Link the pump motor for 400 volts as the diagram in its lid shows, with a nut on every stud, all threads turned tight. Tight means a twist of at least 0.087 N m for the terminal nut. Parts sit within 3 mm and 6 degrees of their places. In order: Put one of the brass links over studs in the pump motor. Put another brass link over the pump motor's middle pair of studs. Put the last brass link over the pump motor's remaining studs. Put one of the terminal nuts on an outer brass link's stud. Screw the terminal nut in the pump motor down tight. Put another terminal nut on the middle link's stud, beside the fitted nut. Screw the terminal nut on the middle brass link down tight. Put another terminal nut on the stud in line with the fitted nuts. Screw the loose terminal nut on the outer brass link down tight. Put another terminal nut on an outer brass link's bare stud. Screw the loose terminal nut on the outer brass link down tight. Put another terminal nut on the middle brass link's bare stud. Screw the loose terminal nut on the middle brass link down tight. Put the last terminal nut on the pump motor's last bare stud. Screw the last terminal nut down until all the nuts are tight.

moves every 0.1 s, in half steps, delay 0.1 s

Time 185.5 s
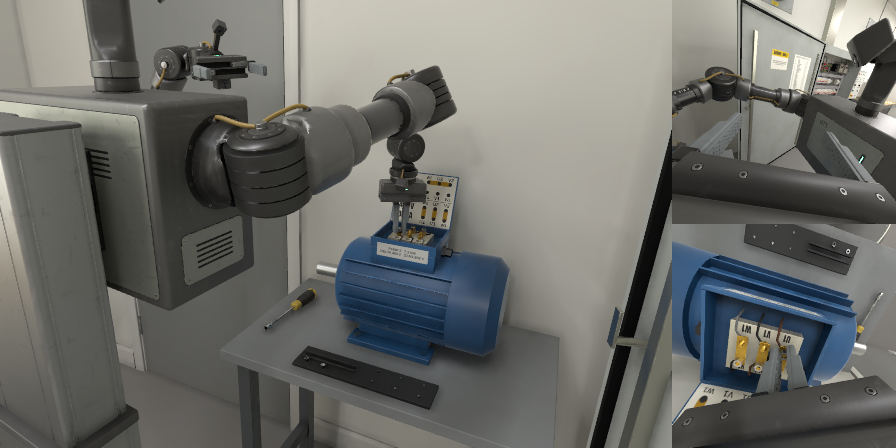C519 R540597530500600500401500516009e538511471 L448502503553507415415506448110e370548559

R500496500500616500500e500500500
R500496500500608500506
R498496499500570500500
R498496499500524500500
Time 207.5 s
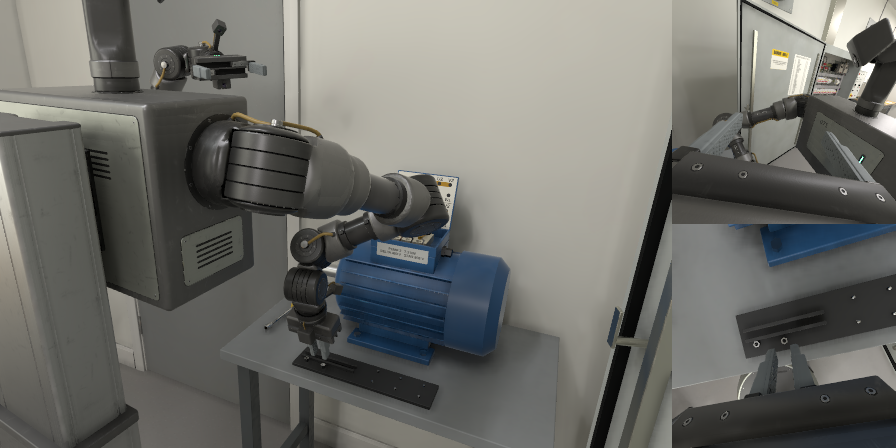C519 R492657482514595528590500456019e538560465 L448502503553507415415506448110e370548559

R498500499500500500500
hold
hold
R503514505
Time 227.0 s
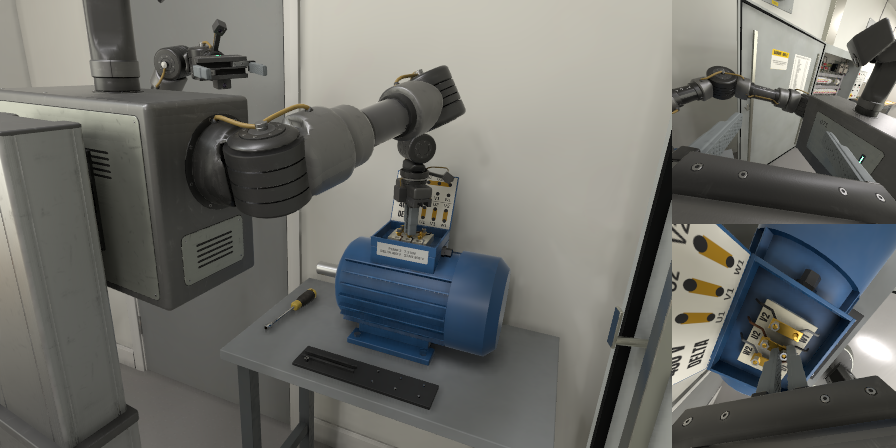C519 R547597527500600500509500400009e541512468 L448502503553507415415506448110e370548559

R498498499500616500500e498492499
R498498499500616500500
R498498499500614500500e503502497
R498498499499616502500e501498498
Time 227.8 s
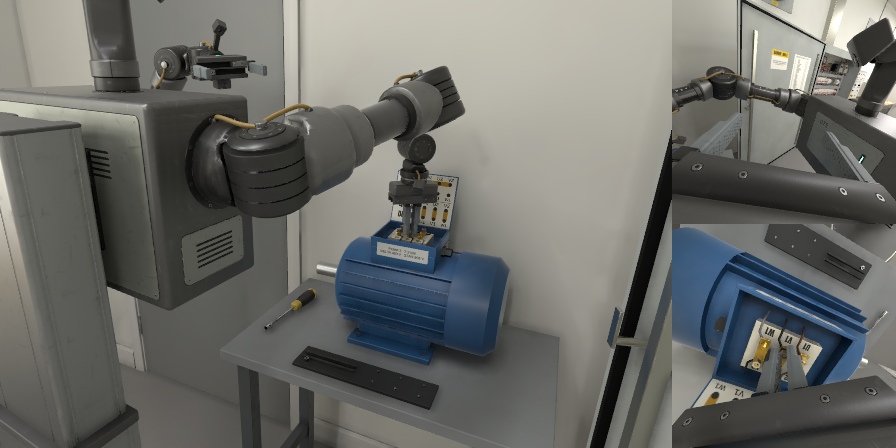C519 R547597527500600500400500501009e541512468 L448502503553507415415506448110e370548559

R498498499500616500500
R498498499500616500500e505512497
R498498499499608502506e500502500
R498498499499572502500
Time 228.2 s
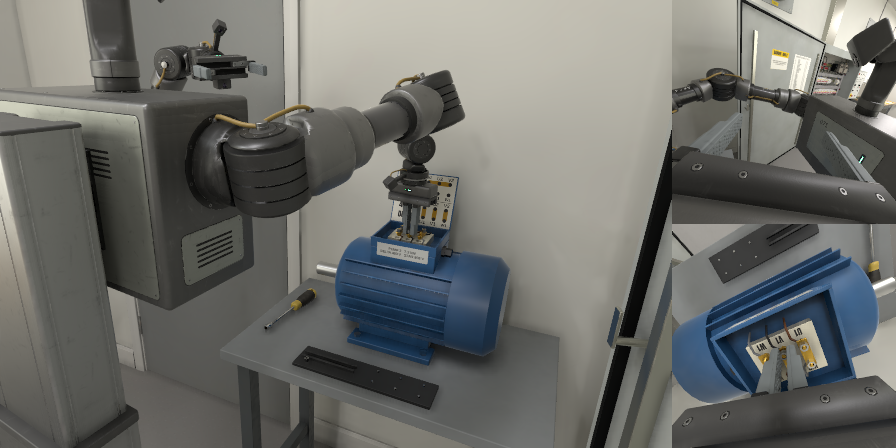C519 R547597527500600500438500578010e541513468 L448502503553507415415506448110e370548559

R498498499500522500500
R501498498500460500500
R502500499502412501500
R500500500502390501500e494474498
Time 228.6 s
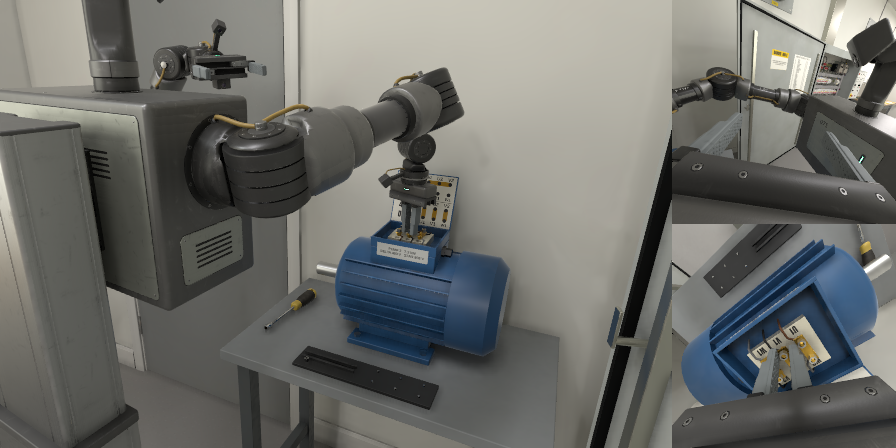C519 R547597527500600500414500552015e541511468 L448502503553507415415506448110e370548559

R501500498500386500500
R498498499500384500500
R498498499500384500500e498492499
R500500500500384500500
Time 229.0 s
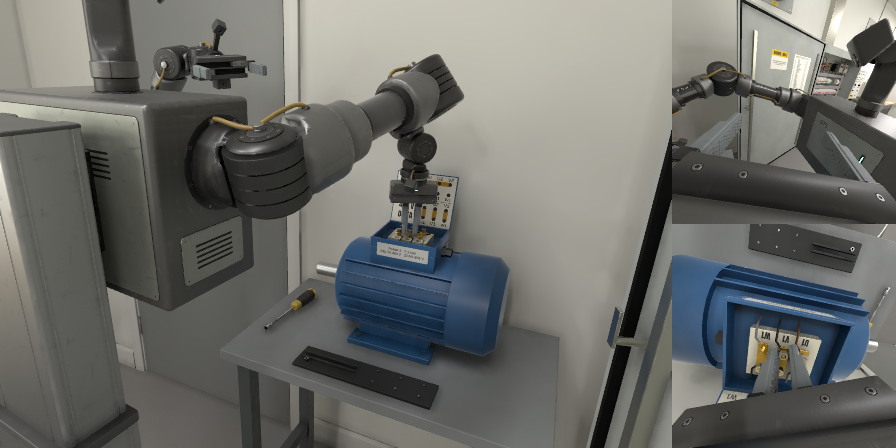C519 R546597527500600500402500481015e539507468 L447502503553507415415506448110e370548559

R502502499500384500500e500502500
R500500500500386500500e503504497
R500500500500384500500
R500500500500384500500e501498498
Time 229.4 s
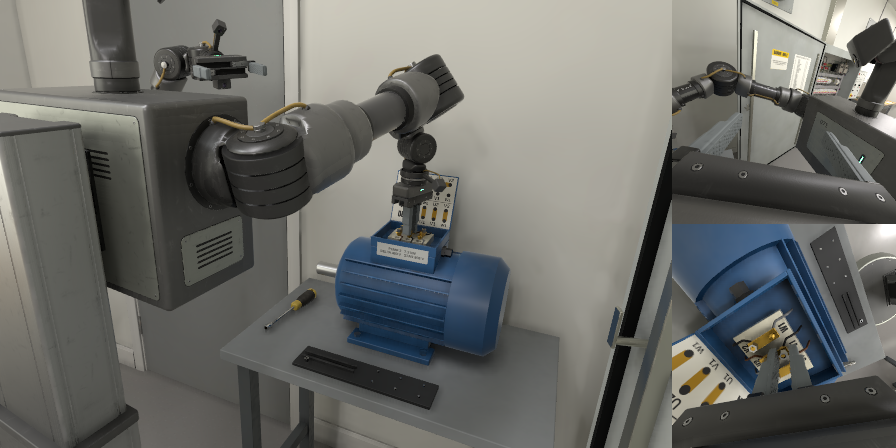C519 R547597527500600500449500414015e539507468 L448502503553507415415506448110e370548559

R498500499502386501500e505504497
R500498500502386501500e505504497
R502500499500384500500e500500500
R502500499501384498500e497498503
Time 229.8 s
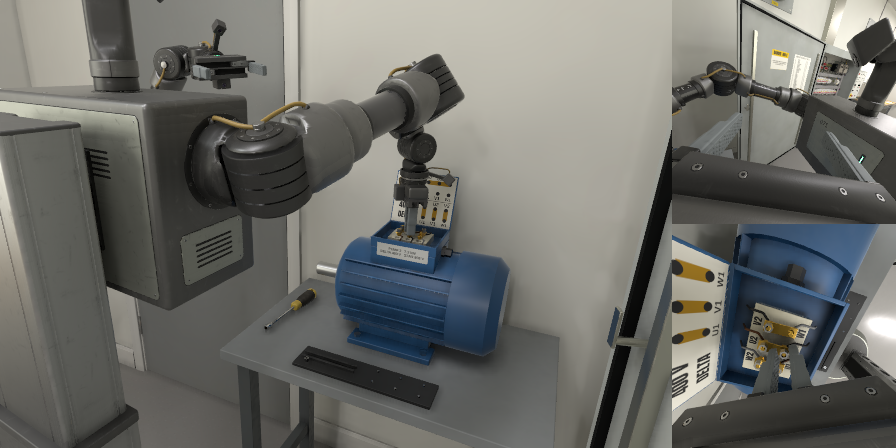C519 R547597527500600500539500408015e539507468 L448502503553507415415506448110e370548559

R500500500500384500500e501500498
R498498501500384500500e500502500
R498500499500384500500e500500500
R500500500500386500500e501500498
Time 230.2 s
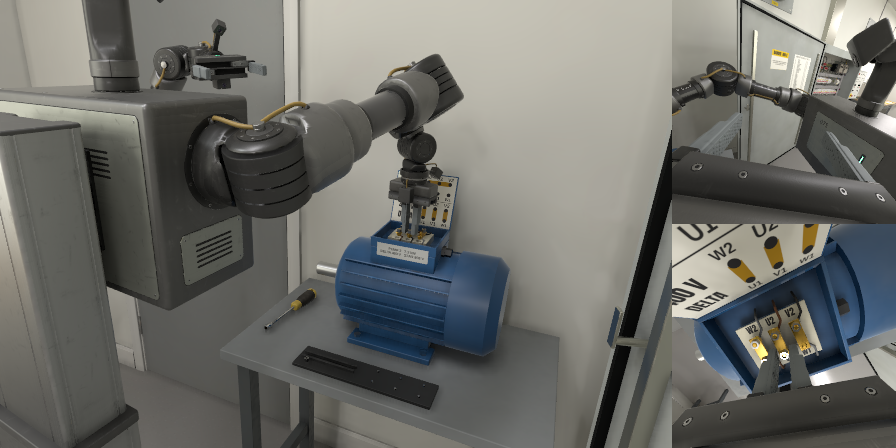C519 R546597527500600500591500458015e539507468 L448502503553507415415506448110e370548559

R500500500500392500493e500502500
R500500500500428500500
R498500499500470500500
R498500499500492500500
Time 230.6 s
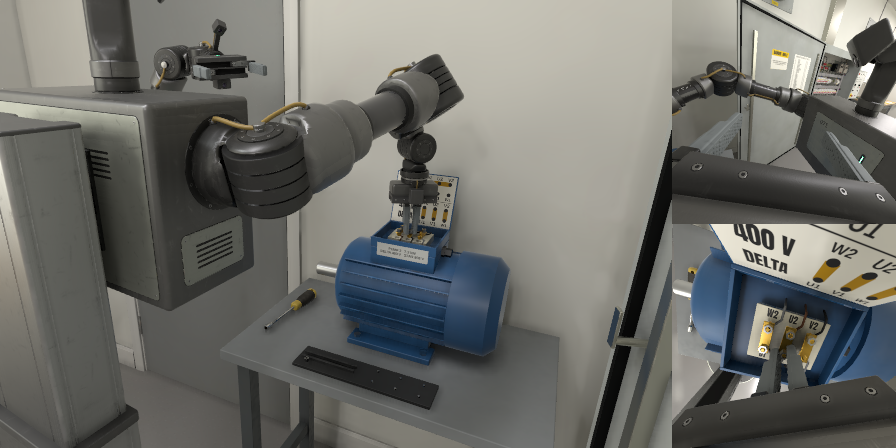C519 R547597527500600500600500509010e539507468 L448502503553507415415506448110e370548559

R498500499500498500497
hold
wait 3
R498500499500548500500
R498500499500594500500
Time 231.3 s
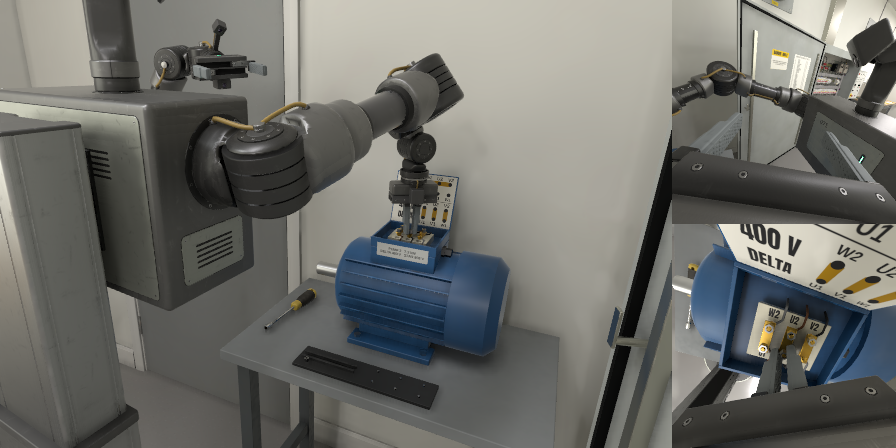C519 R547597527501600500600499498009e539508468 L448502503553507415415506448110e370548559

R500500500499614502500
R500500500502618501500
R500500500500616500500e505510497
R500500500500618500500e501498498
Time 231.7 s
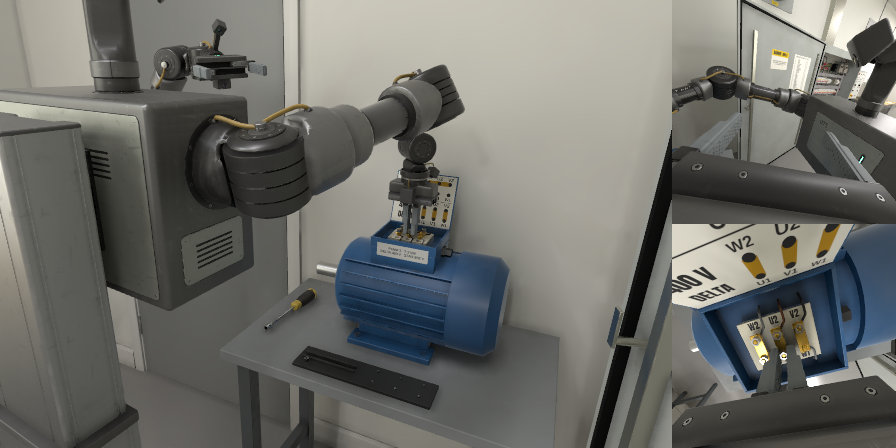C519 R547597527500600500573500432009e541512468 L448502503553507415415506448110e370548559

R500500500500616500500e498492499
R500500500500616500500
R500498500500614500500e500500500
R500498500500616500500e501498498
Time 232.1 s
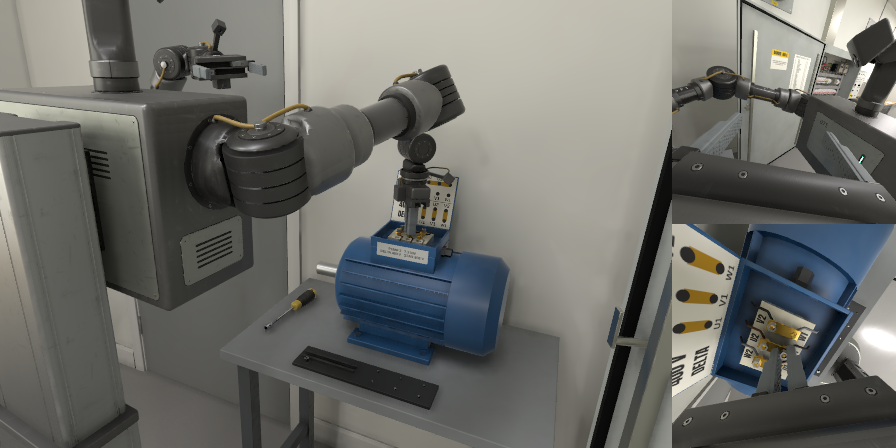C519 R547597527500600500498500400009e541512468 L447502503553507415415506448110e370548559

R500498500500614500500e500500500
R500498500500616500500e500502500
R500498500500616500500e500500500
R499498498500616500500e500496500
